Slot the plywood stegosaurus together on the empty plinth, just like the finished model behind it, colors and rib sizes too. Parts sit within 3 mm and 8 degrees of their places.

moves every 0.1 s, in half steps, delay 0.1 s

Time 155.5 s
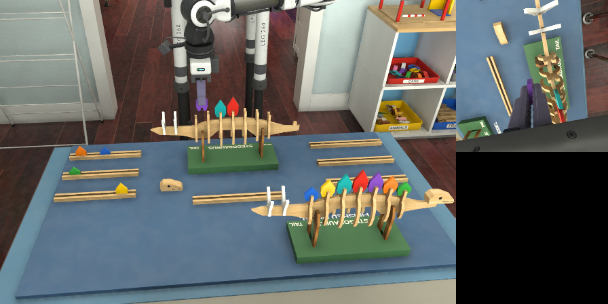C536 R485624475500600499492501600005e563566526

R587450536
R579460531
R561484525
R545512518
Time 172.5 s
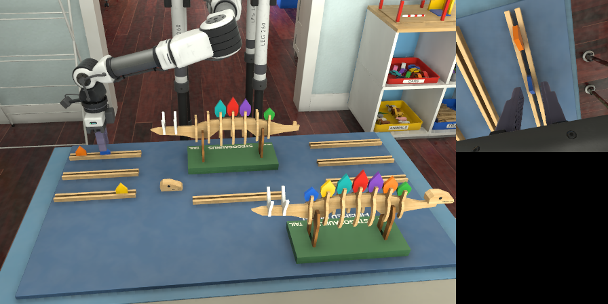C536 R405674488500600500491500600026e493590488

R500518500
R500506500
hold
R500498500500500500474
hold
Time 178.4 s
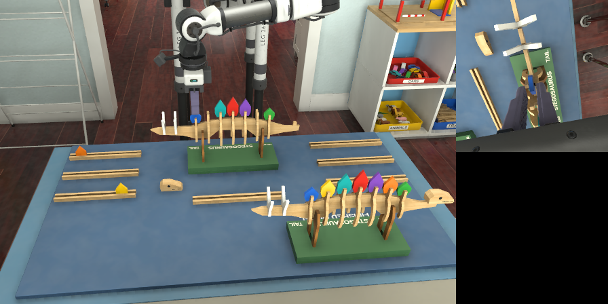C536 R475637481500600500492500600015e558573517

R468488453
R457506432
R449524422
R449538420
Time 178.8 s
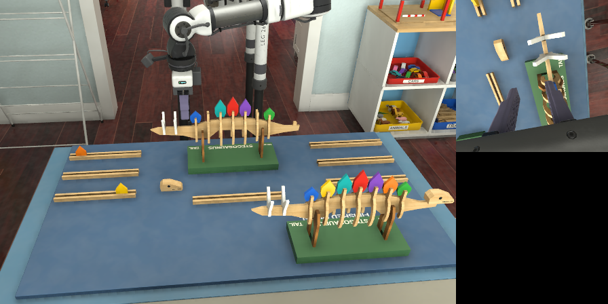C536 R466636468500600500492500600045e548573508

R453556428
R460572440
R470588455
R477596467
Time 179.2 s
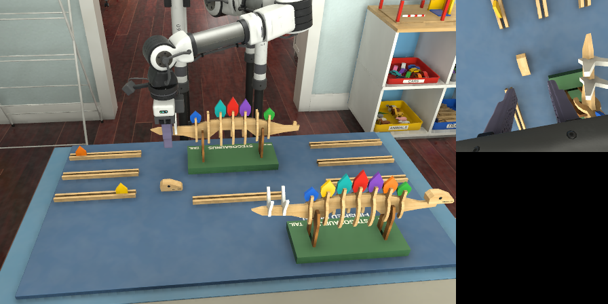C536 R457650455500600501491499600045e536581499

R487598479
R493592488
R496572496
R500548500
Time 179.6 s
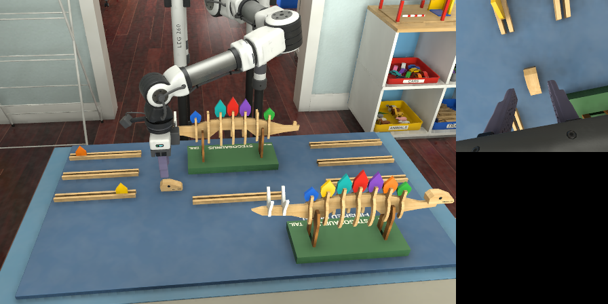C536 R455669452500600500491500600045e532591496

R500524500
R500508500
hold
hold
R500516500
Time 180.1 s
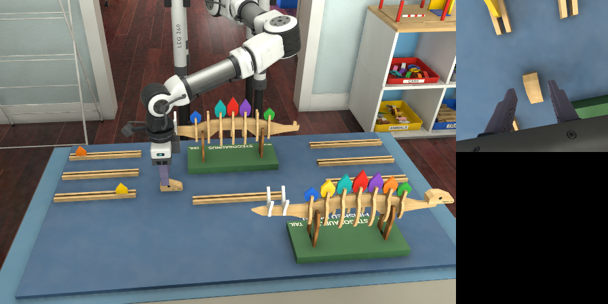C536 R455672452500600500491500600045e532593496

R502532500
R502540500
R502534500
R500520500
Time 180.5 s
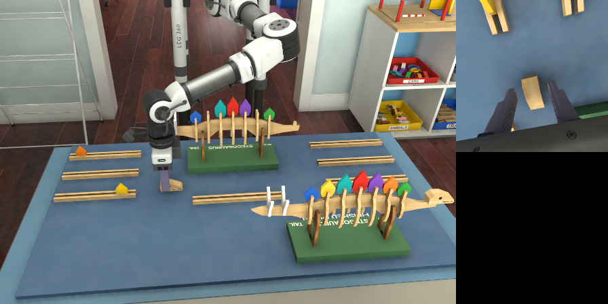C536 R456678452500600500491500600045e531596496

R500508500
hold
R500500500500500500460
R500500500500500500460
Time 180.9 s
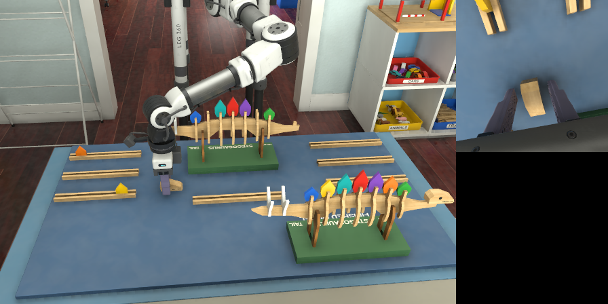C536 R456680452500600500491500600045e531597496

R500500500500500500460
R500500500500500500460
hold
hold
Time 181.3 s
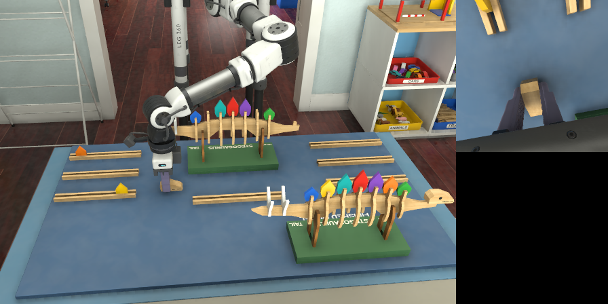C536 R456680452500600500491500600022e531597496

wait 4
R502476500
R504450502502500500500
R512422505504500500500
R522406509508500500500
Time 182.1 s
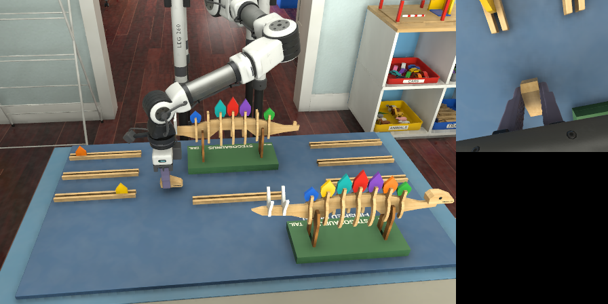C536 R456673452499600501491499600021e533592497

R537400516508500500500
R551404520510500500500
R567414527510500500500e558464538
R579424529510500500500
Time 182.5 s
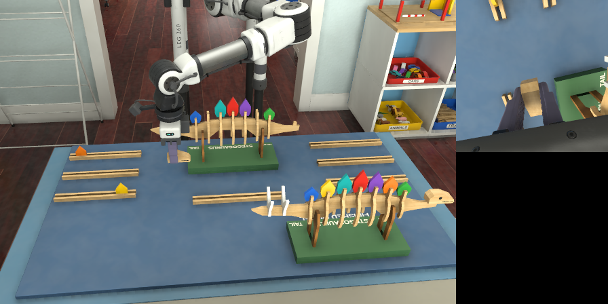C536 R465652456499600506492494599021e543582503

R589436534510500500500
R595446536510500500500
R598458538512500501500
R602464538512500501500
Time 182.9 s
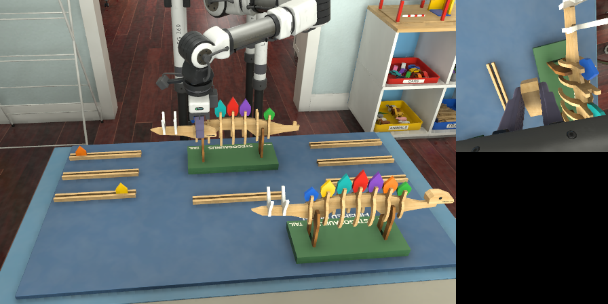C536 R484639463499599513492487599021e557576515

R604470540510500500500
R604476540510500500500
R604482540510498500500
R606486541510500500500
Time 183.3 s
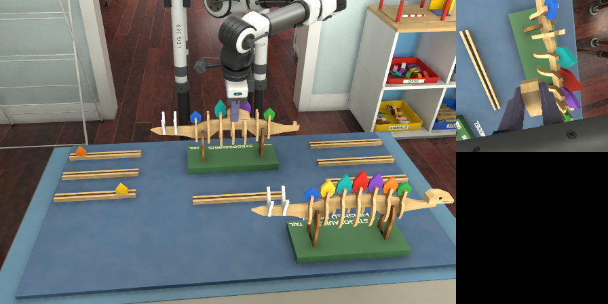C536 R506634472498598520492480598021e569574530

R606490541510500498500
R606496541510500498500
R606510541510500500500e527492565
R602526538510500500500e521484561
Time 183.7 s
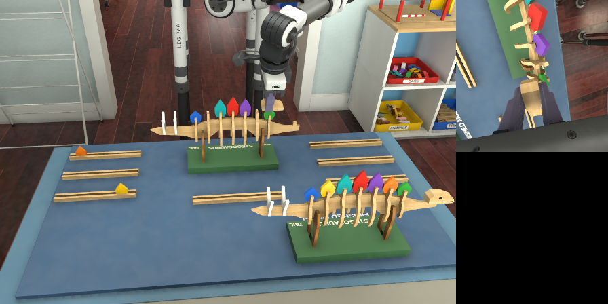C536 R529632480498596526492473596021e576573545

R583546532508500500500e516498545
R559560523506500500500e513520525
R531562513
R512548505502500498500
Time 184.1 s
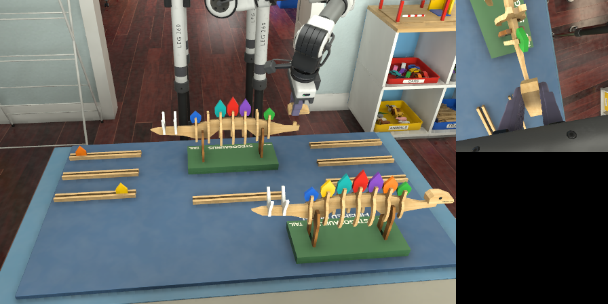C536 R545642486497595532492468594021e579576552

R502528502
hold
hold
hold
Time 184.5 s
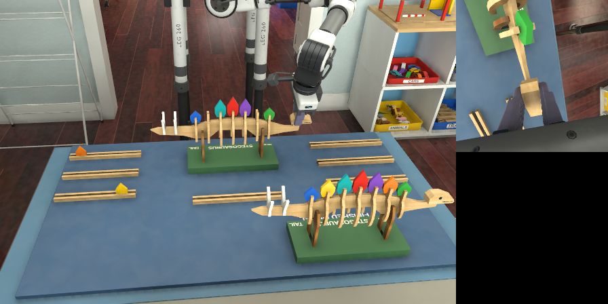C536 R545647487497595532492468594021e579577551

R498502498
R498504498
R498504502
R500502504
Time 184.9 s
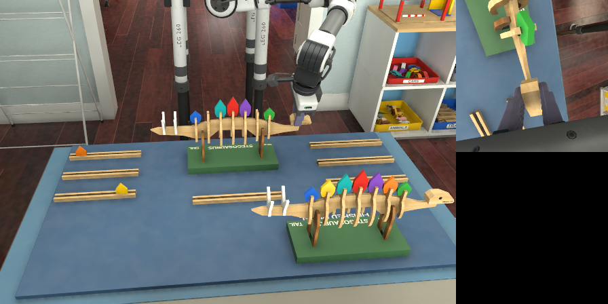C536 R545648487497595532492468594021e579578551

R500500506
R500500506498500502500
R500502504486500499500
R500502502472500499500
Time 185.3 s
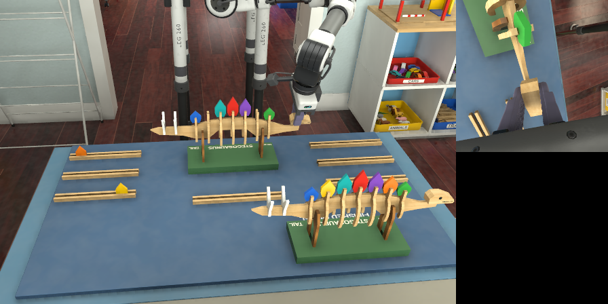C536 R545648487497595531492469595021e580578552

R498500500464500496500
R498500498466500497500
R498502498472500499500
R500502500480502499500
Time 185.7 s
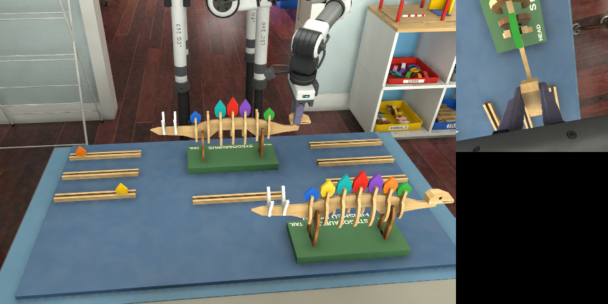C536 R545649487500600505491495599021e583578566

R500502500488500499500
hold
hold
hold
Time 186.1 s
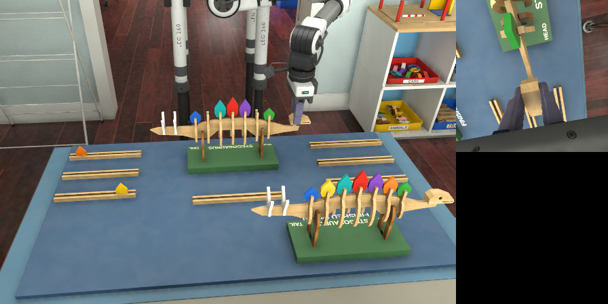C536 R545649487500600500491500600021e583579569

R500502500
R500504500
R500506500
R500508500
R500508502
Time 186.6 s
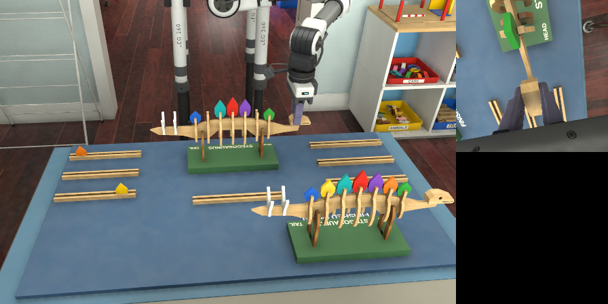C536 R545650487500600500491500600021e583579569

R500506502
R500504500
hold
hold
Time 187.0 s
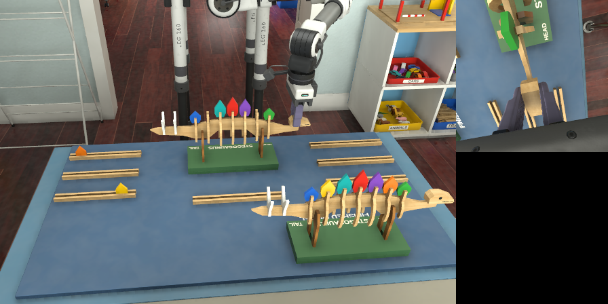C536 R545651487500600500491500600021e583580569

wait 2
R500500500500502500510
hold
R500500500500500500500
hold
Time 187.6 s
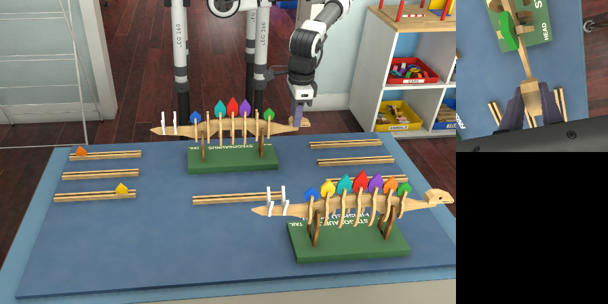C536 R545651487500600500492500600022e583580569

hold
hold
R500496500500500500494
R500478500
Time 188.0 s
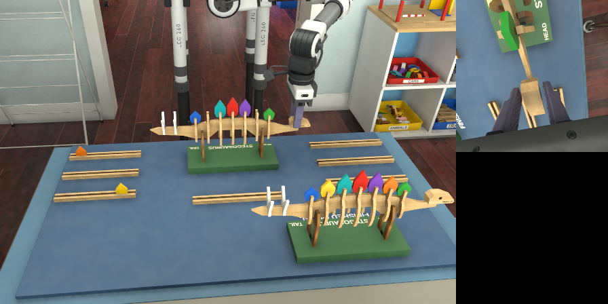C536 R545651487500600500492500600031e583580569

R498454500
R486426499
R470412499
R444416500
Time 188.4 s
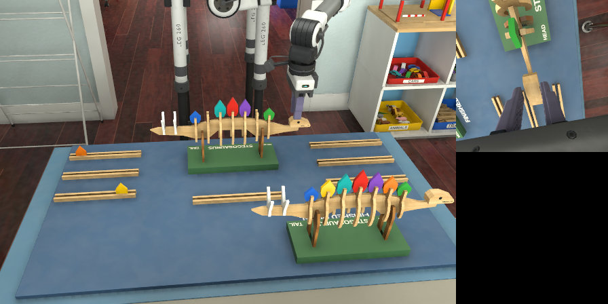C536 R543639487500600500492500600025e582572569

R420430499
R402448498
R394464498
R390478499
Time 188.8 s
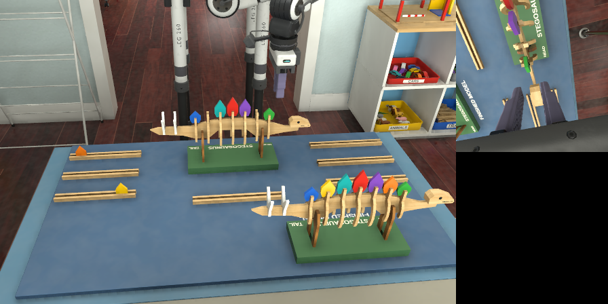C536 R525626487500600500492500600025e578564559

R388488499
R386494499
R386500499
R386504499e458516404
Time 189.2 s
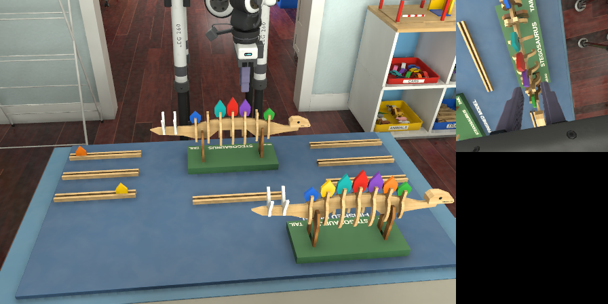C536 R502623487500600500492500600025e571559542

R386508497e454526402
R386510497
R388512499
R388512499
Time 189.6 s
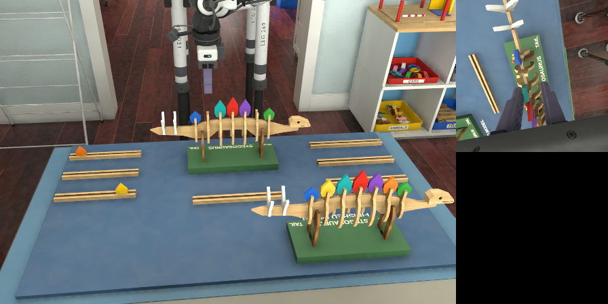C536 R478625487500600500492500600025e558561522

R388516499
R388518497
R388520497
R388522499
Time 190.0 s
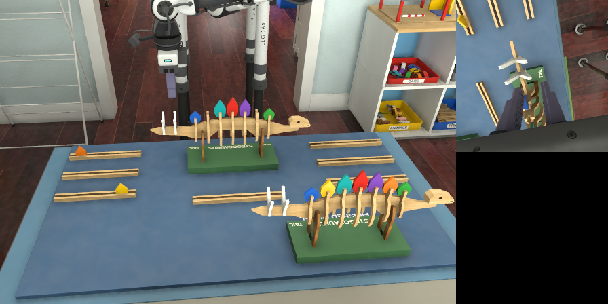C536 R454628487500600500492500600025e539561506

R390524499
R390526499
R392530497
R392534497
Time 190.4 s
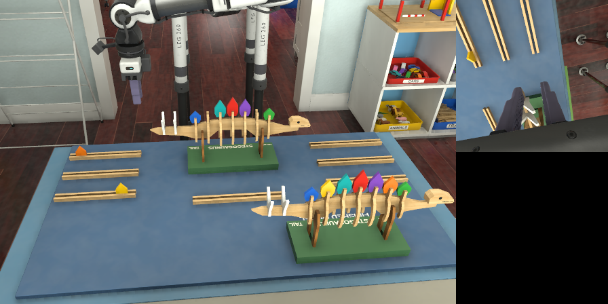C536 R430634487500600500492500600025e517564495

R394538500
R396546500
R400552498
R406562498
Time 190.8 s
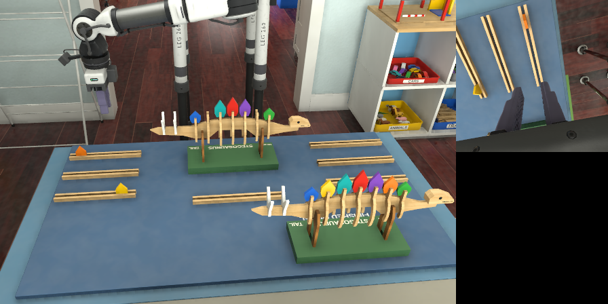C536 R408643487500600501492499600025e494571490

R414570498498500500500
R432582499
R450586498
R472572499
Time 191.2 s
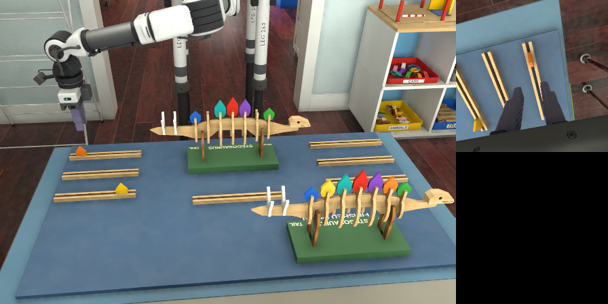C536 R391658487501600500492500600025e478581490

R488552499
R498526500
R500510500
hold
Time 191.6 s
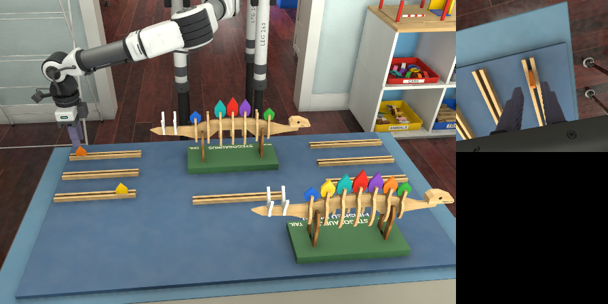C536 R388667487500600500491500600025e475585490

hold
R500518500
R500536502
R500544502
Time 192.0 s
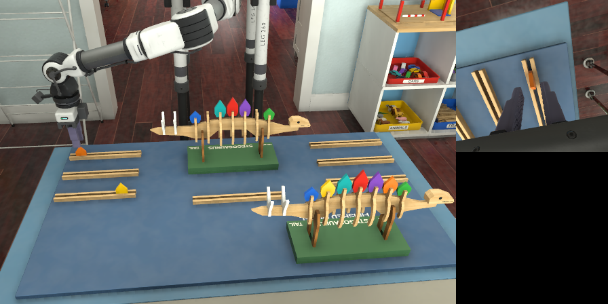C536 R388670487500600500491500600025e475587490

R500536500
R500522500
hold
hold
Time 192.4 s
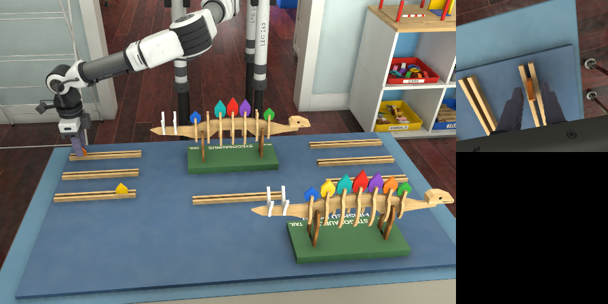C536 R388676487500600500491500600025e474590490

R500500500500500500475
hold
hold
hold
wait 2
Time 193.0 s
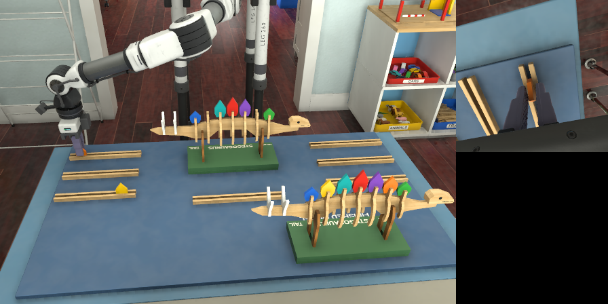C536 R388676487500600500491500600005e474590490

R500496500
R500478500
R502454500
R512426501
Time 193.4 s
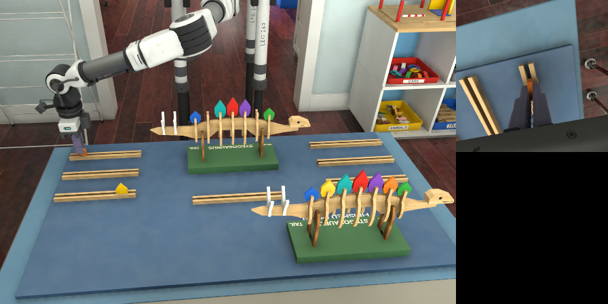C536 R388673487500600500491500600005e475587490

R524408499502498500500
R544402498
R562410499
R580422499
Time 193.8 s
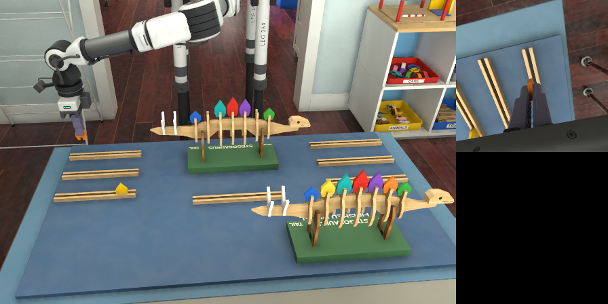C536 R395654487500600500491500600005e486576490

R590434500
R598446500
R602454498
R606462498
